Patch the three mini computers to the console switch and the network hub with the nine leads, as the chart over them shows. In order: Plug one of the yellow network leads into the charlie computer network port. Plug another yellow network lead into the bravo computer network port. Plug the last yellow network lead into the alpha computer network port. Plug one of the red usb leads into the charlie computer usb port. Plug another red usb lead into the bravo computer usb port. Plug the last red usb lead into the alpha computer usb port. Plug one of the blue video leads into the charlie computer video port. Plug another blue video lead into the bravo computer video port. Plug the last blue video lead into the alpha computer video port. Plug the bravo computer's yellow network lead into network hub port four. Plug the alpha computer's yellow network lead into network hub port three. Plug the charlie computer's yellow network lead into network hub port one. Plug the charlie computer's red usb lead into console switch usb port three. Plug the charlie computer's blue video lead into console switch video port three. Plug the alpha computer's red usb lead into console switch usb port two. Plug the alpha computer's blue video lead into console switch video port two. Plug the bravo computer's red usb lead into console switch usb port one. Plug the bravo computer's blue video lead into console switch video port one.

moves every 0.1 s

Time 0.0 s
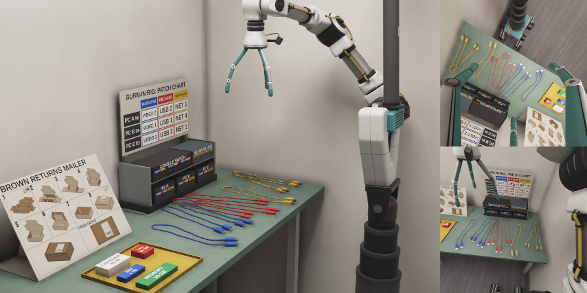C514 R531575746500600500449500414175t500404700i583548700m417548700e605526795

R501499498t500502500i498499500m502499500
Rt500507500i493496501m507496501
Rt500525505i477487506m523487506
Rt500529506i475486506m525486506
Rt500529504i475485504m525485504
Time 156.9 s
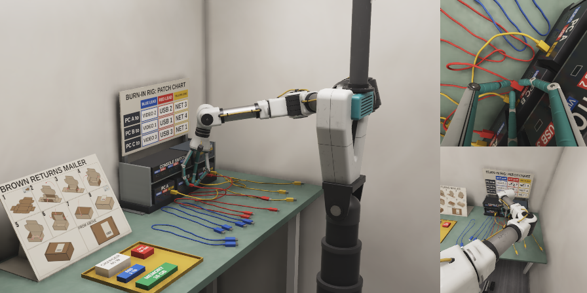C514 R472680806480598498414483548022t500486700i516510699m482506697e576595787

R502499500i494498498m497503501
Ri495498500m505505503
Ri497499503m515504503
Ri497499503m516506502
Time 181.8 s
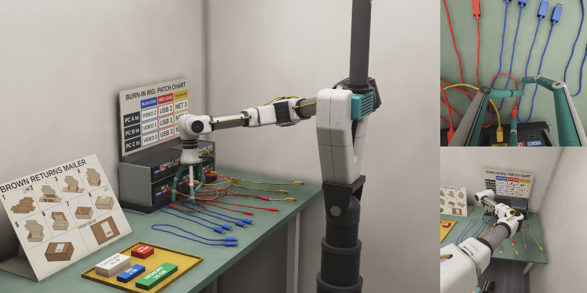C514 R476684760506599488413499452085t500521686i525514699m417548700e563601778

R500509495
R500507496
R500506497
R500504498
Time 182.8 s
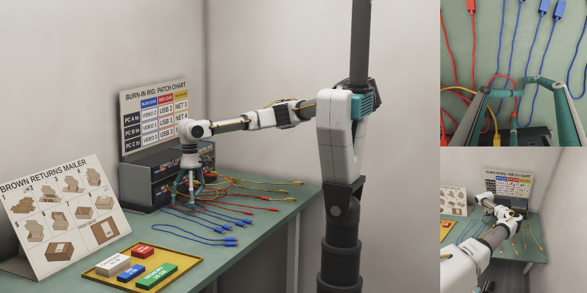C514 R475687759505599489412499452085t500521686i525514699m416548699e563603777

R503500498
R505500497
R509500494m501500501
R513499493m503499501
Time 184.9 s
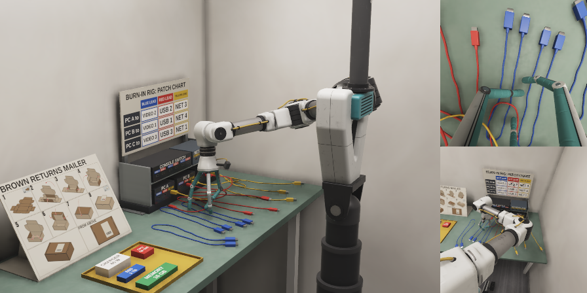C514 R492688750505599489413499452085t500521686i525514699m417548700e576604784

R519500490
R520500489
R521500489
R520499489
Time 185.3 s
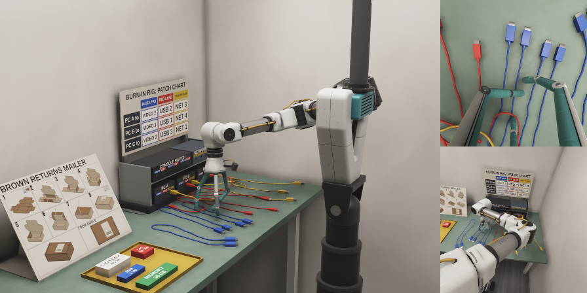C514 R499688747505599489413499452085t500521686i525514699m416548700e581605786

R520499489
R520499488
R520499488
R520499488
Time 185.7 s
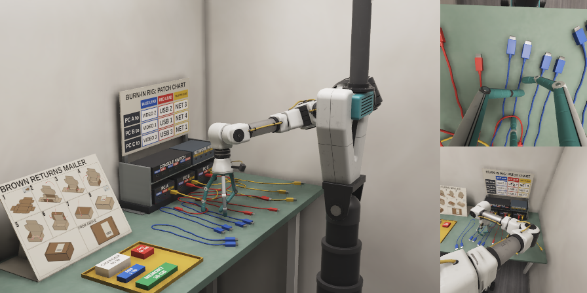C514 R506688744505599489412499452085t500521686i525514699m416548699e586605787

R520499488
R520499487
R519499487e512498505
R518499488
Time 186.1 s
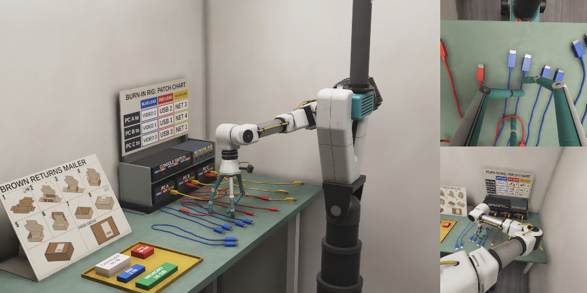C514 R513688740505599489413499452085t500521686i525514699m416548699e590606788

R514499491
R510499493
hold
hold
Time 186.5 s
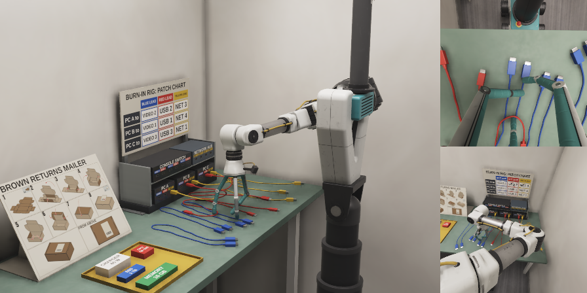C514 R516688738505599489412499452085t500521686i525514699m416548699e592605789

hold
hold
R497497499
R492494500
R485491498
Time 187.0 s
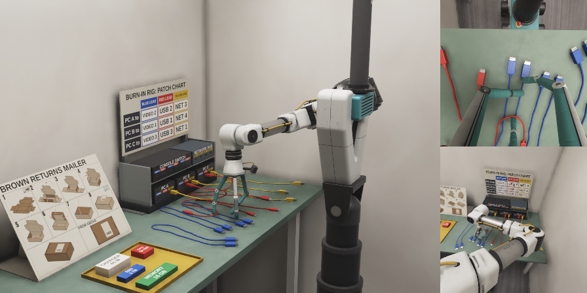C514 R515687738505599489413499452085t500521686i525514699m416548700e591605789

R480489496
R478491491
R477495489
R480502488
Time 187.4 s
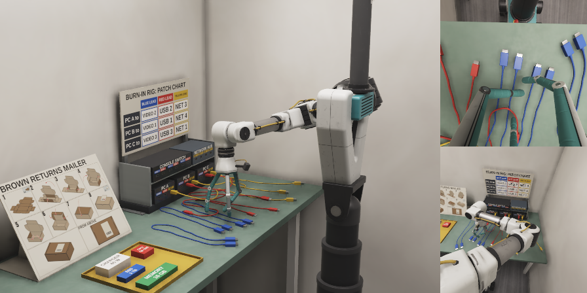C514 R508685736505599488413499452085t500521686i525514699m416548700e585605787

R482508489
R488511493
R493510496
R495506499
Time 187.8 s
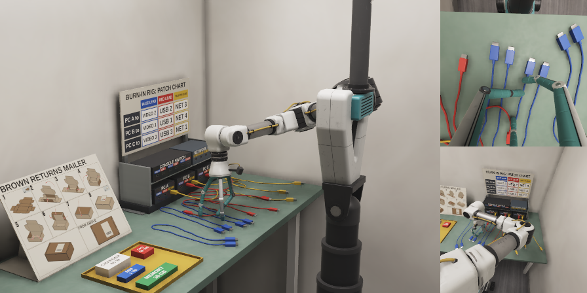C514 R503688734505599488413499452085t500521686i525514699m416548700e580607784

R495503500
R491501501
R487500501
R485499502
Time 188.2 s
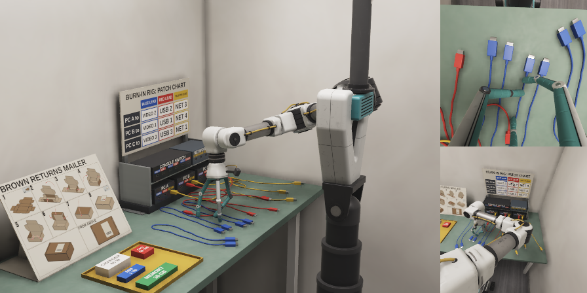C514 R500689734505599488412499452084t500521686i525514699m417548700e578608783

R484499502
R485499503
R484499503
R484499503
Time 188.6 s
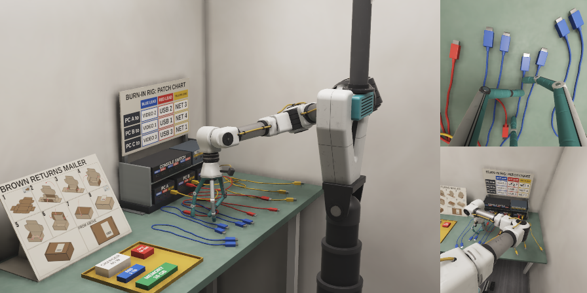C514 R494689735505599488413499452083t500521686i525514699m419547701e574608781

R484499503
R487499503
R490498502
R493494504
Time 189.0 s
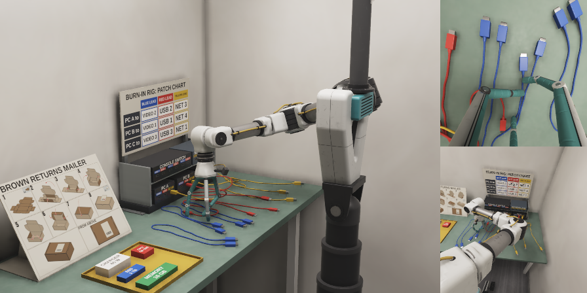C514 R490689737505599489413499452084t500521686i525514699m418547700e570608780

R495488507
R493482513e498487504
R490478519
R486477524
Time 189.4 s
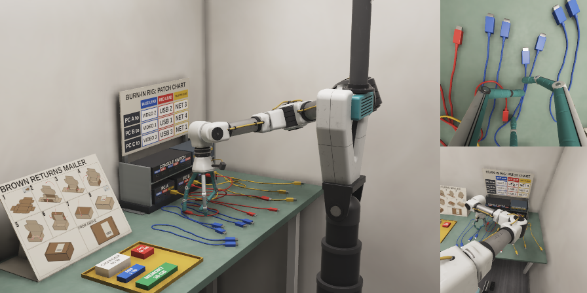C514 R487684741505599489413499451085t500521686i525514699m417548700e569604780

R484479525
R484481526
R485483525
R488487520
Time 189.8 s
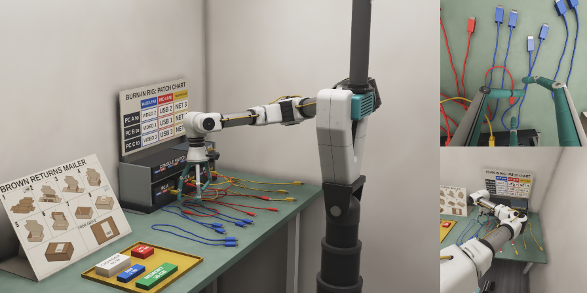C514 R481678750505599488413499452085t500521686i525514699m417548700e567600781

R492491514
R496495507
hold
hold
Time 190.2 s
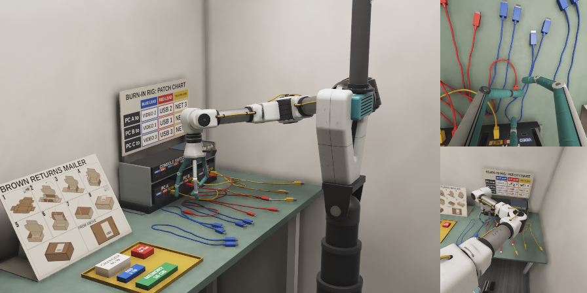C514 R479676754505599488413499452085t500521686i525514699m417548700e566599780

hold
Rt500485509i494497500m503498499
Rt500475512m511494502
Rt500476511i495497500m525486507
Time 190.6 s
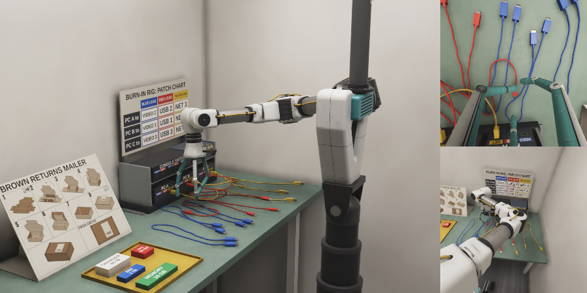C514 R479676754505599489413499452062t500501696i520512699m424544701e566599780

Rt500483505m525486505
Rm525485504
Rm525485501
Rm525485499
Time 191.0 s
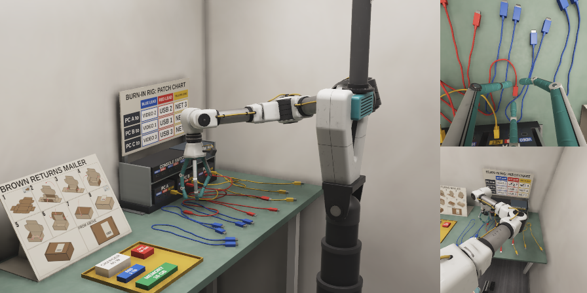C514 R479676754505599489413499452041t500490699i519511699m459524706e566599780

Rm525486498
Rm519489496
Rm514492495
Rm509495495
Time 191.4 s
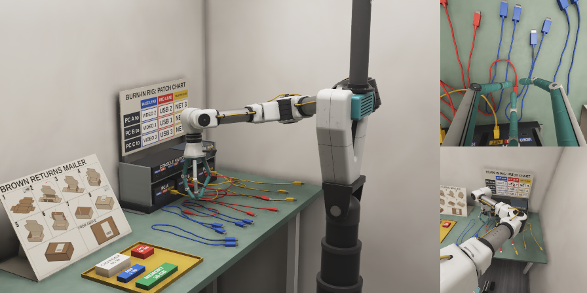C514 R479676754505599489413499452022t500490699i519511699m483509701e566599780

hold
Rm502499499
hold
R499499500500503500500
R497500503501507501500
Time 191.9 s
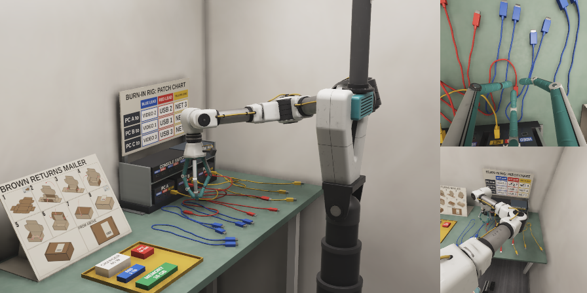C514 R479676755505599488412499453019t500490699i519511699m486508699e566599780

R496501505502516502500
R495502507503525502500
R494502508504533502500
R493503509505538502500e504503501
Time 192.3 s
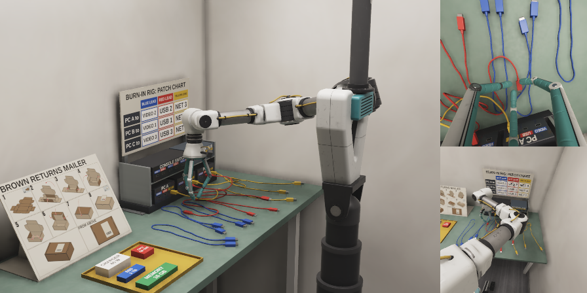C514 R477677758500600491402498481019t500490699i519511699m486508699e567600781

R492503509506541502500
R492503508506540502500
R493502507506536501500
R493502506505530501500
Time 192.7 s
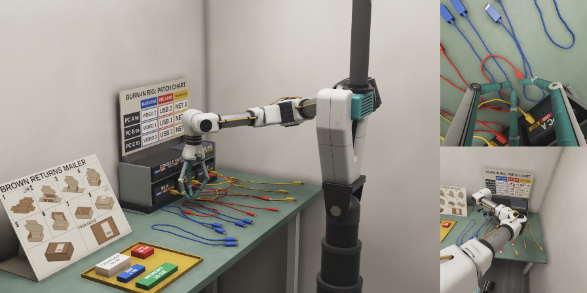C514 R474678761496600499404496526019t500490699i519511699m486508699e567601780

R495502505503522500500
R496501505502514500500
R498500503
hold
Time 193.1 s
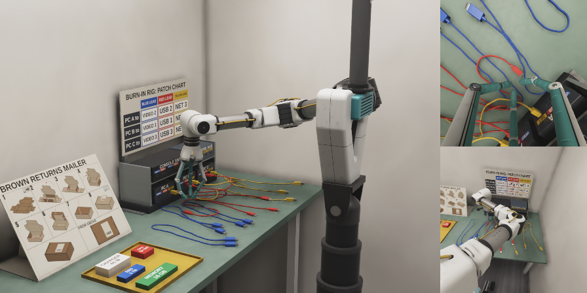C514 R472679763496600502409496542019t500490699i519511699m486508699e565603779

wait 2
R501501494
R501504489
R501509483501501500500
R501513481
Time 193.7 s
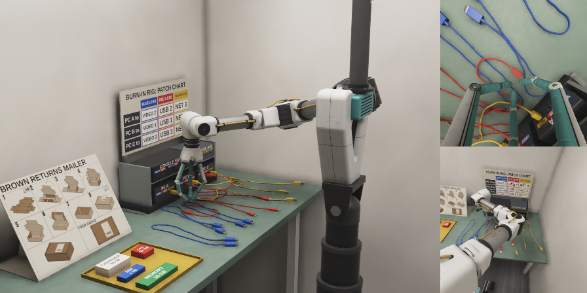C514 R472681761496600502409496542019t500490699i519511699m486508699e565604778

R501518483
R501521487
R501520492
R500518495e499505497
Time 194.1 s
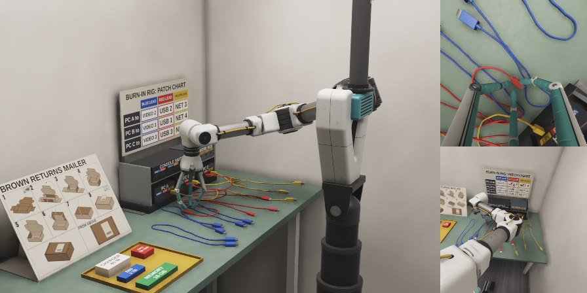C514 R472687757496600503410495542019t500489699i519511699m486508699e564608776

R501513497e499503498
R501508499
hold
hold
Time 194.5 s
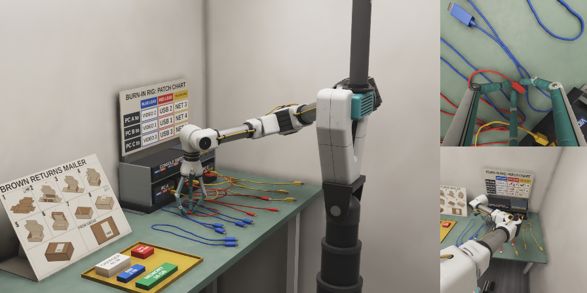C514 R472691756496600503410495542020t500489699i519511699m486508699e564608775

R500500499t500500501
hold
hold
R500499499500499500500
R501499499500498500500
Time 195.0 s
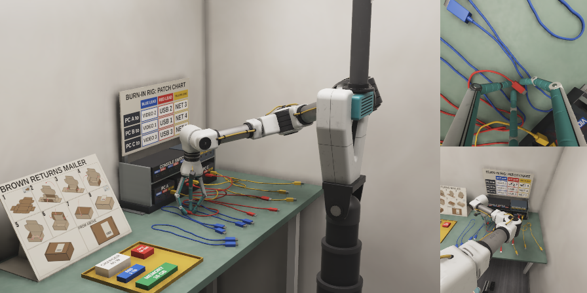C514 R472691756496600503410495542020t500489700i519511699m486508699e564608775

hold
Rt500500499
hold
R500499498t500499498
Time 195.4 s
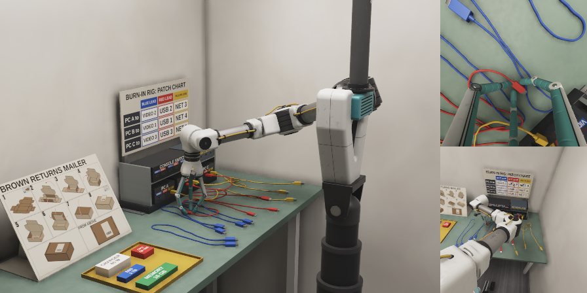C514 R473691756496600503409495541019t500489699i519511699m486508699e564608776

Rt500499499
Rt500499500
Rt500500501
hold
